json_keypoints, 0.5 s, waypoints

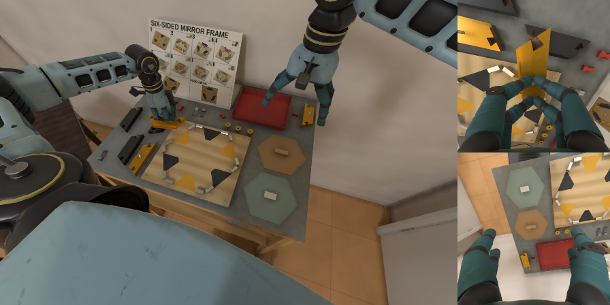R 463 47 304, 0 0 -100, 0 100 0, 112, tips 19 -66 131, 19 66 131, -19 66 131, -19 -66 131. L 425 461 99, 3 -2 -100, 93 37 2, 0, tips 19 7 130, 19 -9 131, -19 -5 130, -19 5 130. Base. Head 28 57. Camera 115 36 590, 48 25 -84, 47 -88 0
{"right": {"points": [463.0, 47.4, 424.0, 462.7, -18.8, 304.2, 462.7, 112.9, 303.9], "thumb": [18.6, -65.8, 131.2], "index": [18.6, 65.7, 131.2], "middle": [-18.6, 65.7, 131.2], "ring": [-18.6, -65.7, 131.2]}, "left": {"points": [421.3, 462.6, 218.5, 434.4, 464.3, 98.8, 415.8, 456.9, 98.3], "thumb": [18.6, 6.7, 130.5], "index": [18.6, -8.6, 130.7], "middle": [-18.6, -5.3, 129.7], "ring": [-18.6, 5.2, 129.7]}, "base": [0.0, 0.0, 0.000], "head": [0.491, 0.998]}

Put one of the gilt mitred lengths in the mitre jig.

{"right": {"points": [462.9, 47.4, 424.1, 462.7, -18.6, 304.1, 462.7, 113.1, 304.0]}, "left": {"points": [418.4, 395.5, 195.3, 432.0, 402.0, 75.8, 424.8, 383.4, 75.6], "thumb": [18.6, -5.9, 124.5], "index": [18.6, 11.3, 119.7], "middle": [-18.6, 11.5, 119.8], "ring": [-18.6, -11.5, 119.9]}}
